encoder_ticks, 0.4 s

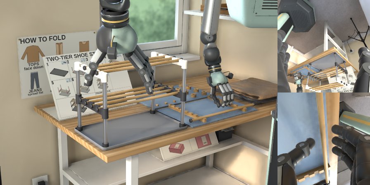R joints 4 88 -90 91 -17 15 -36, 27 -520 65, -22 31 -93, -53 76 38, 30, tips 0 -25 145, 23 23 146, 0 23 147, -23 22 147. L joints 126 68 -132 108 -71 23 -60, 460 360 405, -4 -26 -97, 99 -14 0, 126, tips 0 76 145, 23 -74 147, 0 -74 147, -23 -74 147. Torso joints 927. Base. Camera 419 1316 666, 0 -96 -29, -100 0 1
2095,3048,1025,3087,1853,2215,1638,30,0,-25,145,23,23,146,0,23,147,-23,22,147,3481,2820,551,3277,1239,2311,1369,126,0,76,145,23,-74,147,0,-74,147,-23,-74,147,927,0,0,2048

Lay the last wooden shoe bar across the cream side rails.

2093,3038,1024,3078,1857,2217,1639,29,0,-24,145,23,21,146,0,21,147,-23,21,147,3481,2819,551,3277,1239,2311,1369,126,0,76,145,23,-74,147,0,-74,147,-23,-74,147,927,0,0,2048
